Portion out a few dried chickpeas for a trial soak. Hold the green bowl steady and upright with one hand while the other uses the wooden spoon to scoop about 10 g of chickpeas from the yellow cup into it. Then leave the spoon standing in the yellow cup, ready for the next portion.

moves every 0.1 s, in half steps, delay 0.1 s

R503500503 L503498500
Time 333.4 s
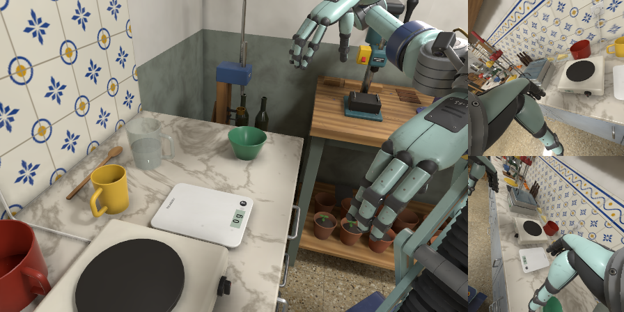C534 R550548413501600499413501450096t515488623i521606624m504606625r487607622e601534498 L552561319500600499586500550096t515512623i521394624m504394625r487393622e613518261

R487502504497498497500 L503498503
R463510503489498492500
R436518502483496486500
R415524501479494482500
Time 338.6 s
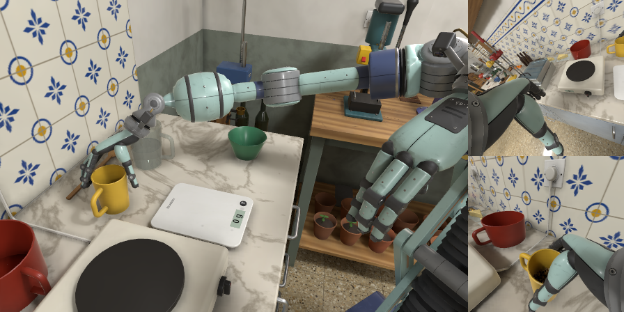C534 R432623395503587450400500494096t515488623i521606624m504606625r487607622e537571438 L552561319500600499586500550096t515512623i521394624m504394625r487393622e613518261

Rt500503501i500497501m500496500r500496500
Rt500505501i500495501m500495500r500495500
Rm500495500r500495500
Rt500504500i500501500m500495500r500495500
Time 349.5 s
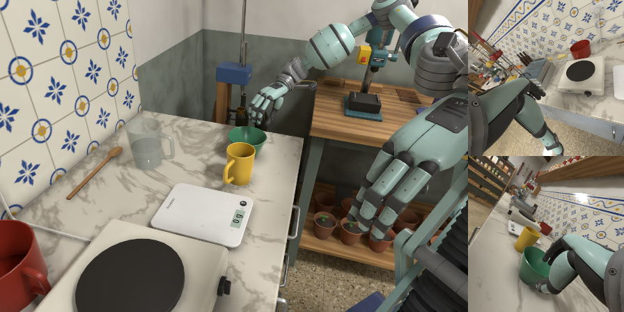C534 R530618473470591470436458436042t515518624i521575625m504575626r488576622e621534499 L552561319500600499586500550096t515512623i521394624m504394625r487393622e613518261

R491534489
R493530490
R494524492
R497516494
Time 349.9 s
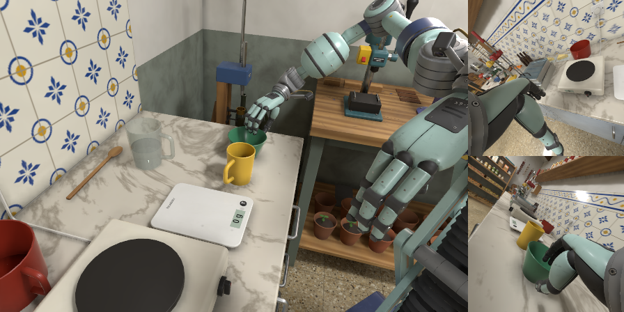C534 R527626471470591470436458436042t515518624i521575625m504575626r488576622e617539500 L552561319500600499586500550096t515512623i521394624m504394625r487393622e613518261

R500508497
hold
hold
Rt500503500i500497500m500496500r500496500
Rt500505500i500495500m500494500r500495500
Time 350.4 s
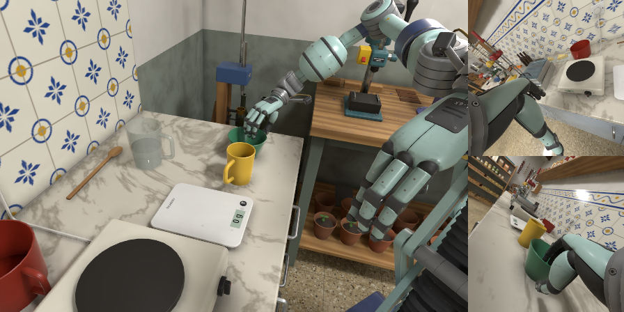C534 R527628470470591470436458436042t515518624i521575625m504575626r488576622e616541500 L552561319500600499586500550096t515512623i521394624m504394625r487393622e613518261

Ri500495500m500494499r500494500
Rt500504500i500495500m500494499r500494500
Rt500504500i500495500m500495500r500494500
Rt500504500i500495500m500496500r500494500
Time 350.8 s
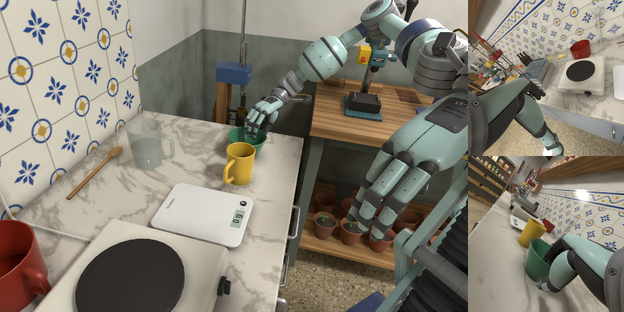C534 R527628470470591470436458436031t515523624i521569625m504568625r488569622e616540500 L552561319500600499586500550096t515512623i521394624m504394625r487393622e613518261

Rt500504500i500495500m500496500r500494500
Rt500504500i500495500m500495500r500494500
Rt500505500i500495500m500495500r500494500
Rt500505500i500495500m500495500r500499500
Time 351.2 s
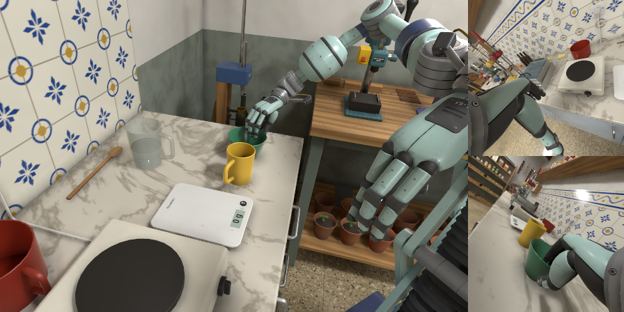C534 R527628470470591470436458436020t515528624i521563625m504562625r488562622e616540500 L552561319500600499586500550096t515512623i521394624m504394625r487393622e613518261

Rt500505500i500495500m500495500r500500499
Rt500505500i500495500m500495500
Rt500505500i500494500m500495500
Rt500505500i500494500m500495500
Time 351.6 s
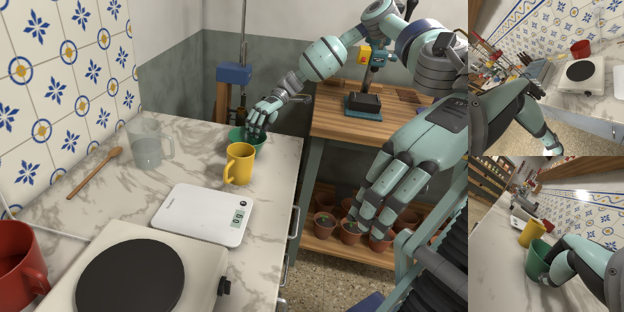C534 R527628470470591470436458436007t515534624i521556626m504556625r488561622e616540500 L552561319500600499586500550096t515512623i521394624m504394625r487393622e613518261

Rt500505500m500496500
Rt500504498i500497498m500499499
Rt501512495i499493496m500497497r500499500
Rt502520492i499490495m500495497r500498499
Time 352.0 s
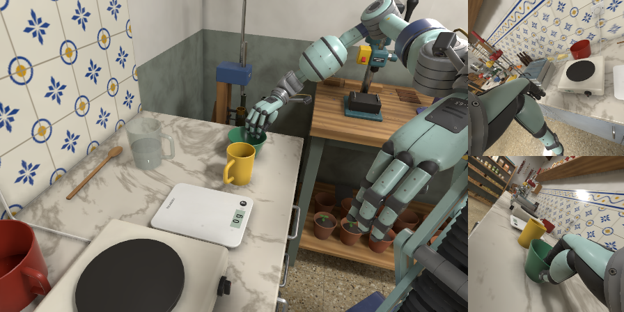C534 R527628470470591470436458436001t515537625i521552626m504553626r488561621e616540500 L552561319500600499586500550096t515512623i521394624m504394625r487393622e613518261

R501498501t502520492i499490495m500495497r500497499
hold
Ri499489495m500494497
hold
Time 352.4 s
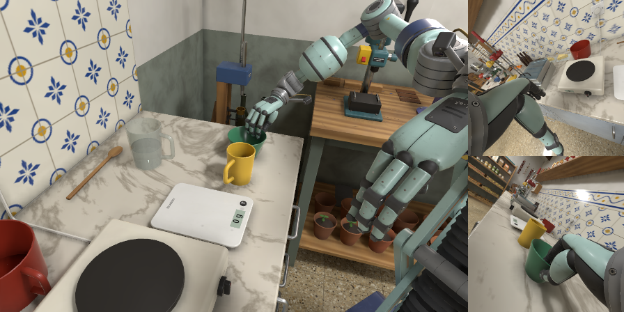C534 R527628470470591470436458436000t515539624i521551625m504553625r487560621e616540500 L552561319500600499586500550096t515512623i521394624m504394625r487393622e613518261

hold
R503482503496500504500
R503464503492500509500t501515494i499491496m501495498
R504448504487500513500t500512496i499492497m501496498r500499500
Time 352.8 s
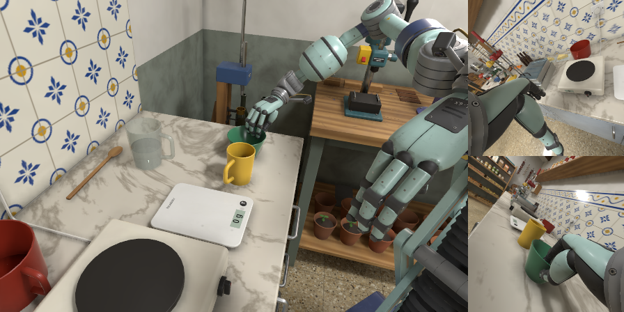C534 R527627470469590469436456436000t516539624i521552625m503552625r487559621e617540500 L552561319500600499586500550096t515512623i521394624m504394625r487393622e613518261

R507438501485498516500
R510438498485496516500t500514495i498489496r500498499e517506500
R515444493486494514500t501516493i498488495m500495497
R529456479490484510500t501518493i499487495m500494497r500497499
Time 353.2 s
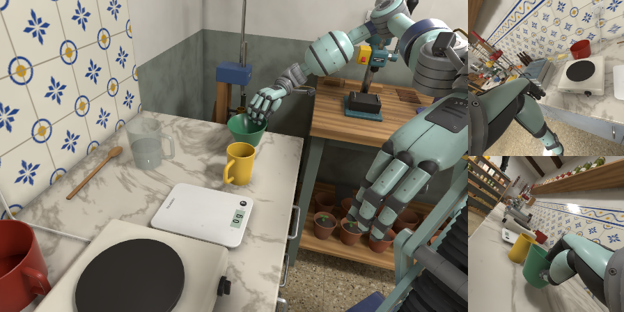C534 R527614469461583460442444440000t516539624i521553625m504552625r487559621e624540500 L552561319500600499586500550096t515512623i521394624m504394625r487393622e613518261

R541466461493474504500r500498500
R549478447496470501500i500487494
R549486436499468501500
R540492425500470500500e470494502
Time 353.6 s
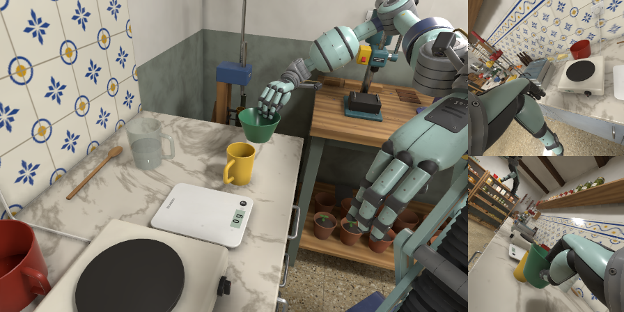C534 R535607461465579449455439435000t516539624i521552625m504552625r487558621e627536499 L552561319500600499586500550096t515512623i521394624m504394625r487393622e613518261

R528498418500472500500i499488495r501497499e465504505
R512504414499478501500e448510505
R499510412499484501500e436514505
R492518425501490499500e432522503
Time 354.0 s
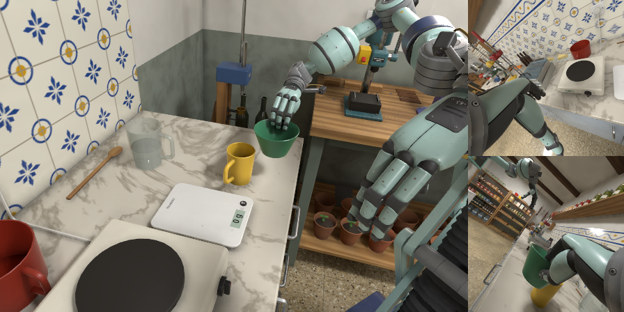C534 R541606443476579443469439427000t516539624i522552625m504552625r488558621e623535499 L552561319500600499586500550096t515512623i521394624m504394625r487393622e613518261

R488518444503494497500e441522503
R494524466506496497500e443520501
R500530486508498497500e450512499
R501532499510500498500e452506498
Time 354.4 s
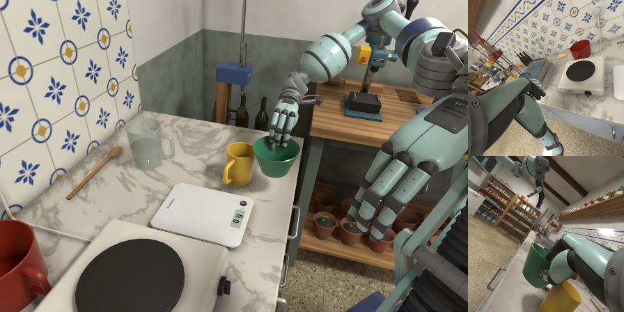C534 R539612429481581444473441424000t516539624i522552625m504552625r488558621e615538500 L552561319500600499586500550096t515512623i521394624m504394625r487393622e613518261

R501532501511502497500e458508498
R501530501510502496500t499518493e456510496
R503532500510500496500
R503532500511500497500
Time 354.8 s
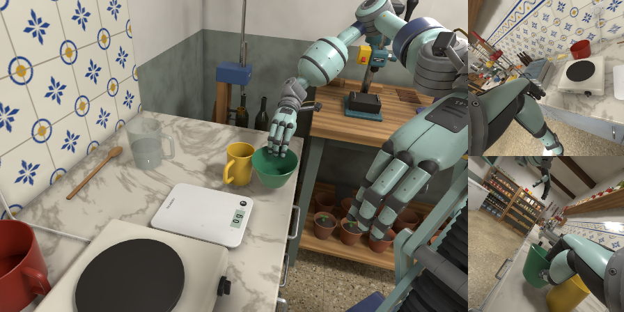C534 R539619429483586451471448419000t516538624i522552625m504552625r488558621e610538499 L552561319500600499586500550096t515512623i521394624m504394625r487393622e613518261

R501530501511500497500
R501524501508500497500
R503520500507500499500t499514495i498491496m501496498r500498499
R503512500t500505499i499497499m500499500r499500500
